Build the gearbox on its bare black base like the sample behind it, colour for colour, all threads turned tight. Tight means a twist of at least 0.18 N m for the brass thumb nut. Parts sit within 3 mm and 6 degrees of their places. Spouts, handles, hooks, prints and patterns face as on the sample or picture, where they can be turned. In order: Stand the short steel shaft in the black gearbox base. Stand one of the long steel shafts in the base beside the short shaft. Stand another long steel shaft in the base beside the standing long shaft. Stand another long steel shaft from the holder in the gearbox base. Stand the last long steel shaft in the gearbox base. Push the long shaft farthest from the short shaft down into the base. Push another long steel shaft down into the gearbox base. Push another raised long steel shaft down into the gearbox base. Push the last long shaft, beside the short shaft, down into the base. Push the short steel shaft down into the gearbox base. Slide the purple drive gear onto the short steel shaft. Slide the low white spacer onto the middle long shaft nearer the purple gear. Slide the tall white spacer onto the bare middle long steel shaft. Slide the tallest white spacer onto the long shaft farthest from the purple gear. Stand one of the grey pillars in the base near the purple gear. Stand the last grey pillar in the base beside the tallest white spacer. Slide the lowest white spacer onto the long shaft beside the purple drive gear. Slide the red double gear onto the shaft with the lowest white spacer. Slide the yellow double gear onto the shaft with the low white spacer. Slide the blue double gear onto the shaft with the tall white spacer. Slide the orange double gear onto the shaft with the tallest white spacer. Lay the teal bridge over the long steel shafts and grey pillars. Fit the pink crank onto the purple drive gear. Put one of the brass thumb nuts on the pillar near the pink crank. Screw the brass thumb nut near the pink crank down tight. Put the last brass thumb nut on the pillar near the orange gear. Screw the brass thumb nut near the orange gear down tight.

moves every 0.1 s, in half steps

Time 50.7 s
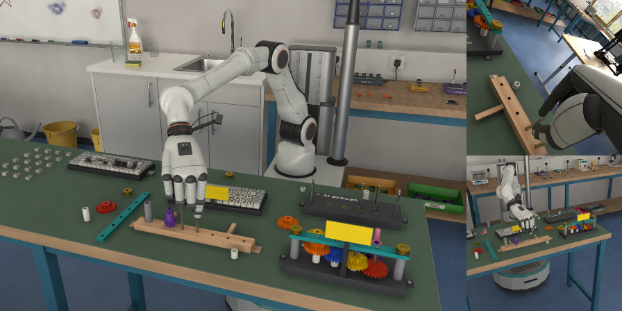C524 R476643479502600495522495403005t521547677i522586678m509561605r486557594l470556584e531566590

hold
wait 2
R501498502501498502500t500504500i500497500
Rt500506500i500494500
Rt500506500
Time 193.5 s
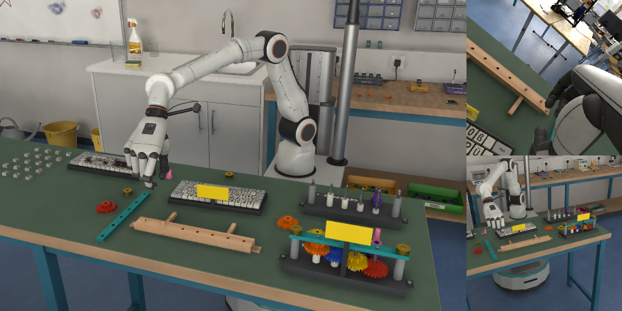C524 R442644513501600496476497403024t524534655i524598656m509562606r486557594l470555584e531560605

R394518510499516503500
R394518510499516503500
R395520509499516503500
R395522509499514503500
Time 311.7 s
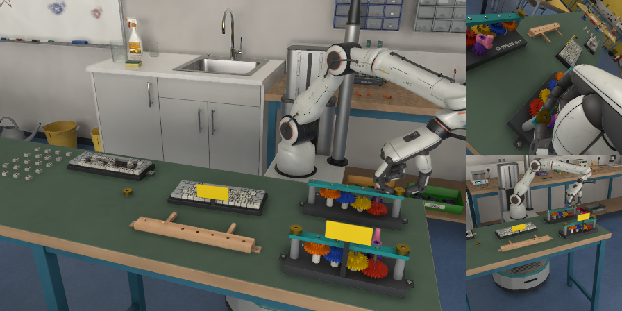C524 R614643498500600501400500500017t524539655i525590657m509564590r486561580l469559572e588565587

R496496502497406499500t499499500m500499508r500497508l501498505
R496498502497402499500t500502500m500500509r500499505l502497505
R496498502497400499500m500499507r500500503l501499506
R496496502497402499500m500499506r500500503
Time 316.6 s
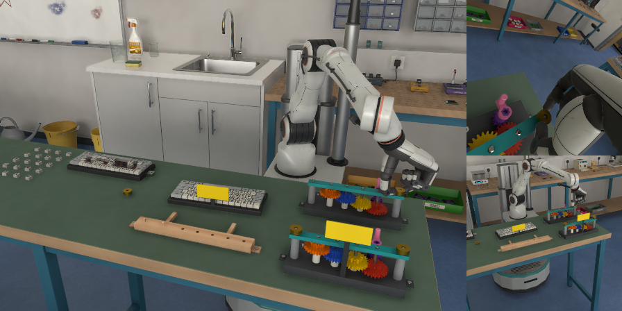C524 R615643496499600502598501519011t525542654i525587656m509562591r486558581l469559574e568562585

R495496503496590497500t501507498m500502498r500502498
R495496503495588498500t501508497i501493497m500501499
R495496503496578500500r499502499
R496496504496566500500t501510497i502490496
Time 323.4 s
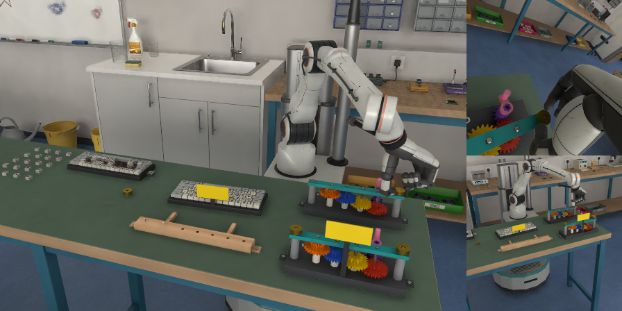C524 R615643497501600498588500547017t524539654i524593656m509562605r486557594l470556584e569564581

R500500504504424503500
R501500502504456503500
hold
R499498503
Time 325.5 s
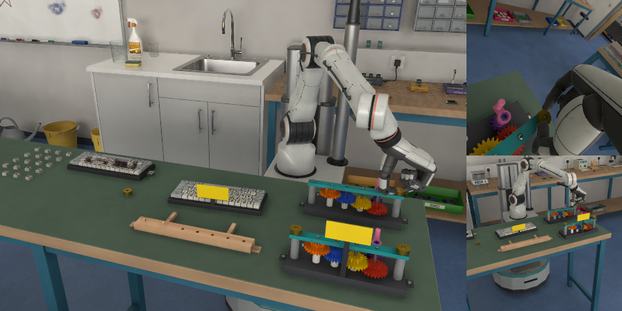C524 R615643496499600502600501507009t523544654i527586656m509562591r486558581l469558573e568561586

R495498503496592497500m500502498r500502498l500501498
R495498503497584499500
R495498503496576500500
R495498503496570500500r499502499
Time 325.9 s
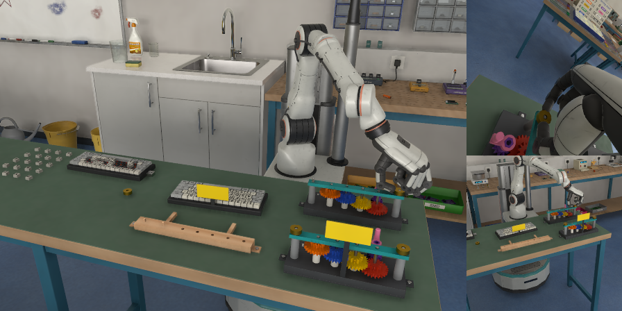C524 R615643496500600502586501448009t521544654i527586656m509564589r486560580l469559572e566554605

R495498503496562500500
R495498503496552500500
R495498503498550501500t507518493
R495498503499548503500
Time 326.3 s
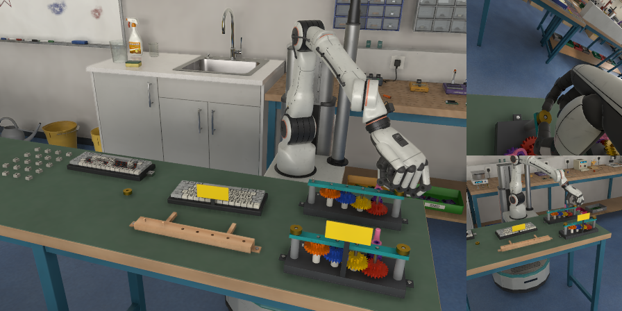C524 R615643497501600501559501419009t520545654i527586656m509564589r485561579l469559572e565552616

R495498503499548503500
R493498504498546501500t509517493
R493500504498546501500
R493500504499544503500
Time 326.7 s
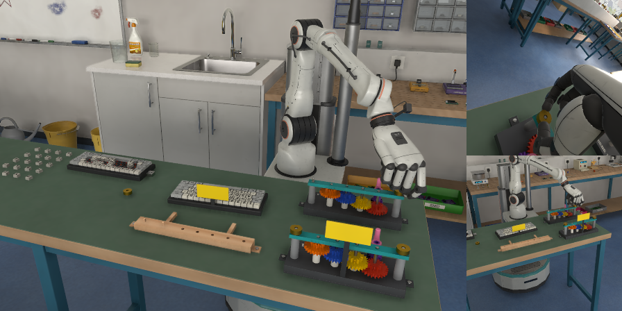C524 R615642497501600500529500404009t521545654i527587657m509564589r485561579l469559572e564552621

R495500503499530503500
hold
hold
hold
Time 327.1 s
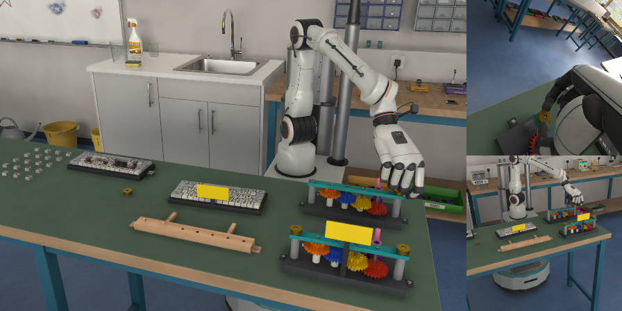C524 R615642497500600500522500402009t521545654i527587657m509564589r485561579l469559572e564552622

R493500504501524502500
R493500504503546501500t510517493
R494500505500554500500
R493500504500546500500
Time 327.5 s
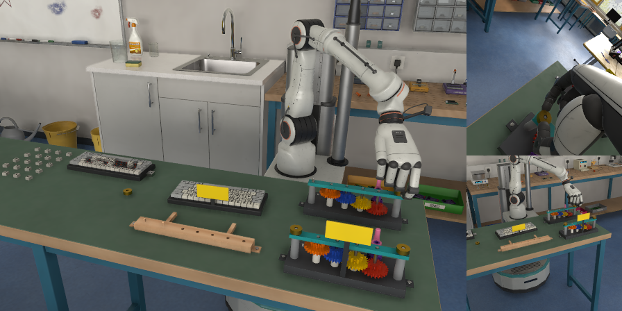C524 R614642497501600500493500400009t521545654i527588657m509564589r485561579l469559572e565552621

R493500504501528502500
hold
hold
R496500504500538500500
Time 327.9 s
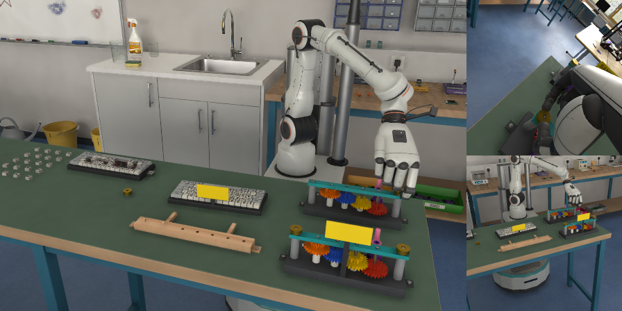C524 R614642497500600500484500401010t521545654i527588657m509564589r485561579l469559572e565552620

R496500504500572500500t511517493
R498500505500560500500
hold
hold
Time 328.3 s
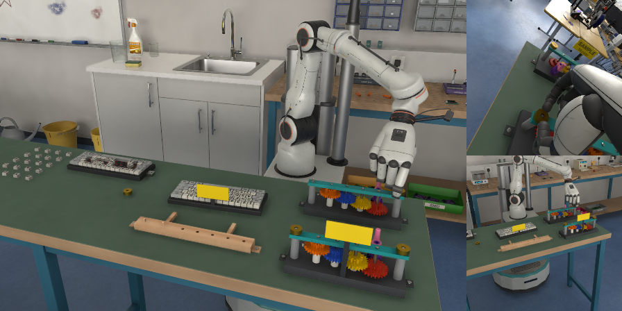C524 R613642498501600500453500412009t522545654i527586656m509564589r485561579l469559572e569553615

R503500501501542502500
R504500503501574502500
R505500502501556502500
R503502501501522502500t512518492i501484492
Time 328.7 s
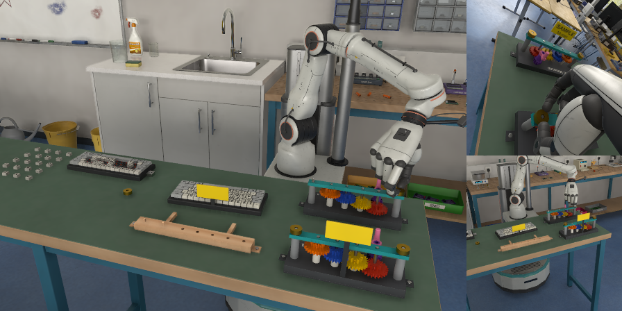C524 R613642498501600499426500433009t521545654i527586656m509564589r485561579l469559572e575554608

R503502501
hold
Rt509514494i502489495
Rt503505498i500496498
Rt500499500i500501500
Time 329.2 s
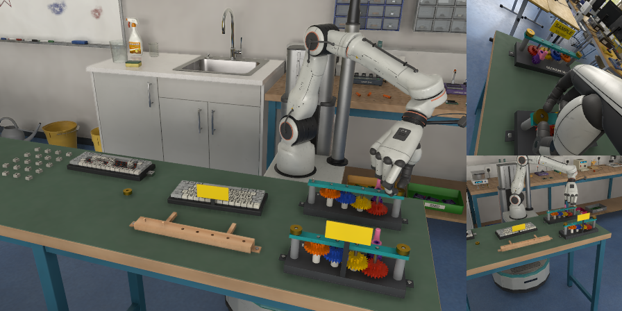C524 R613642498500600499425500433009t521545654i525586656m509564589r485561579l469559572e575555607

Rt500498500
Rt501497500i500501500
Rt501497500i500502500
Rt500495500i499505500m500499502r500499502l500499502
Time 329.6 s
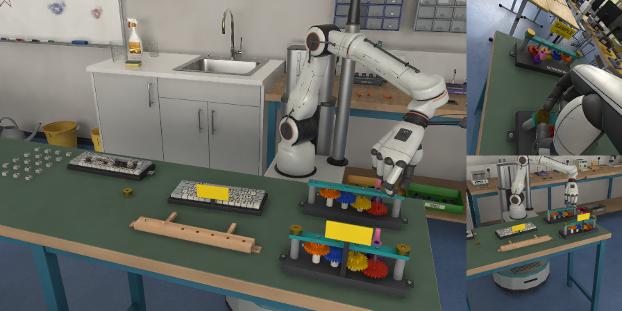C524 R614642498500600499425500434014t522541654i525590656m509564589r485561579l469559572e576555607

Rt501497500i499505500m500499508
Rt502499500m500497510r500497508l500499506
Rm500499510r500498505l502496506
Rm499500507r501496506l501498508
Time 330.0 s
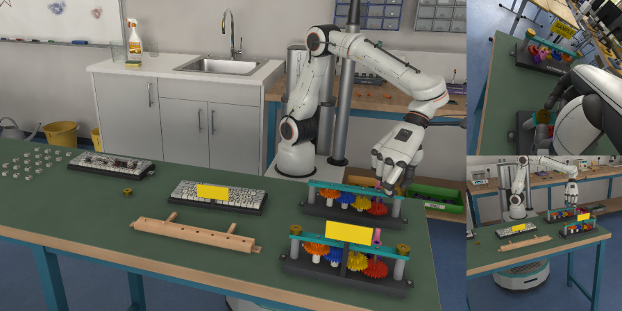C524 R614643498500600500425500434017t523539654i524594656m509561601r486558587l469556579e576555606

Ri500499500m499501505r501498505
Rl500501504
Rr500500503l501500502
Rm500500501r499501502
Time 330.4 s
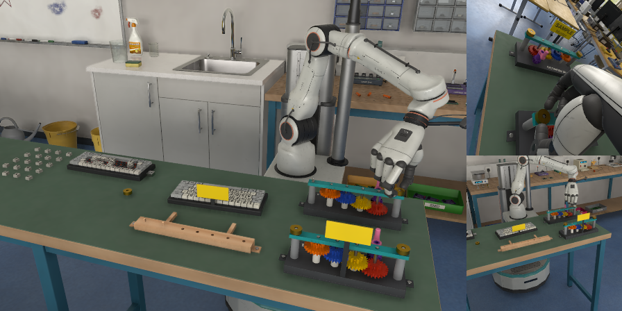C524 R614643498500600500425500434017t524539654i524594656m508562605r486556592l470556584e576555606

R498498501500496500500r499501502l501499501
R497498499500472500500
R497498499500448500500
R497498499500436500500
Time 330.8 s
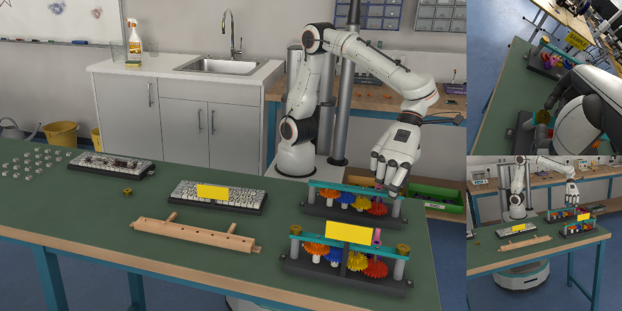C524 R614643497499600501445500416017t524539654i524594656m509561605r486557593l470555585e572554611

R498498501499440498500r500500501
R498498501499462498500
hold
hold
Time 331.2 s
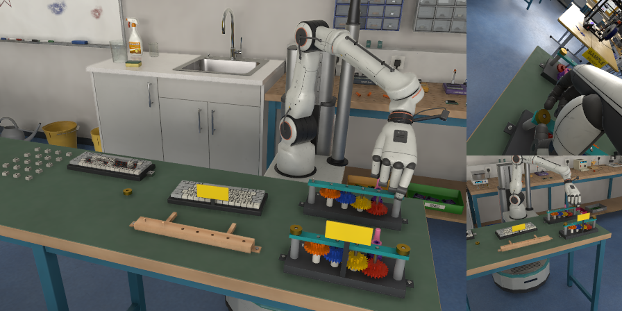C524 R614643497500600501466501406017t524539654i524594656m509561605r486557594l470555585e568552616

hold
Rt501502500i500498500
Rt501505500i501495500
hold
Ri500495500
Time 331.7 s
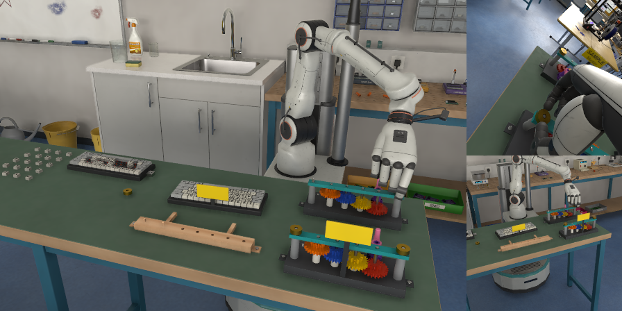C524 R614643497500600500466500406012t524543654i525590656m509561605r486557594l470555585e568552616

Rt500497500i500495500
Ri500499500
Rt500505498i501495497m500500499r500501498l500501498
Rt501513495i502489494m500500496r500500496l501500496
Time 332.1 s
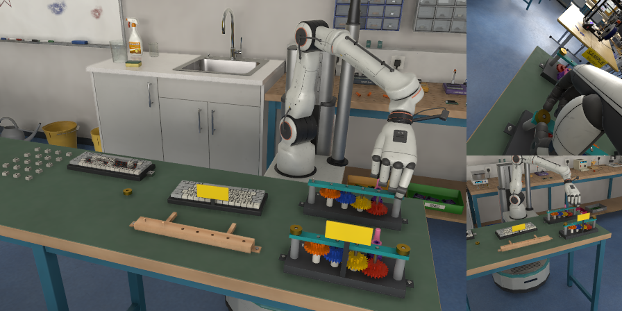C524 R614643497500600500466500406010t524543654i525587656m509561604r486557593l470556584e568552616

Rt501514495i502487494m500500495r500500496l501501496
Rt501509497i502491496m500500495r500500496l501501496
Rt501510497i502490496m500500496r500500496l501501496
Rt501512496i502488495m500500496r500501496
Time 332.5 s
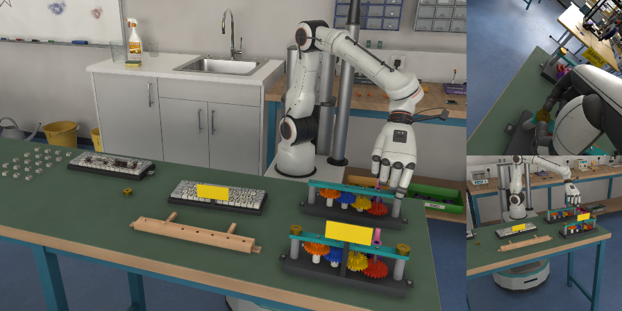C524 R614643497500600500466500406009t525544654i526587656m509562598r486557587l470557578e568552616

R500498500498502501500t501514494i502486493m500500496r500501496l500501497
R499498503500516500500t502516493i503485492m500500496r500501496l500501497
R499498503500528500500m500500496r500501496l500501497
R499498503500522500500t502518493i503482492m500501496l500501497
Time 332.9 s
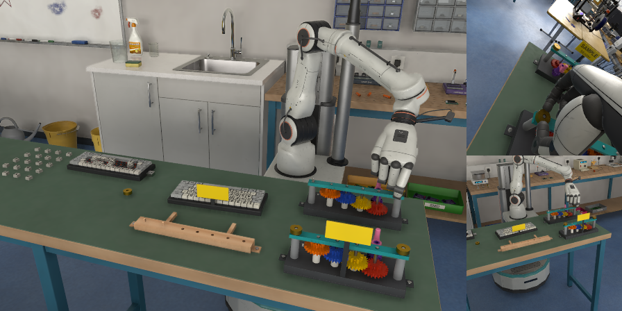C524 R614643497500600500454500411008t523544654i526586656m509562592r486558582l470558574e569553614

Rr499502498
Rt504518493m500502498r499502498l500501498
hold
R497500504500508500500m500501499r500502498
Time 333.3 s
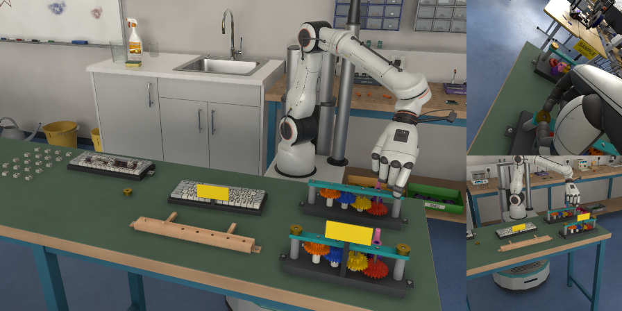C524 R614642497500600500452500412009t522544654i525586657m509564590r486560580l469559572e570553614

R497500504500540500500
R498500505502568499500
R498500505502552499500
R498500505t509518492
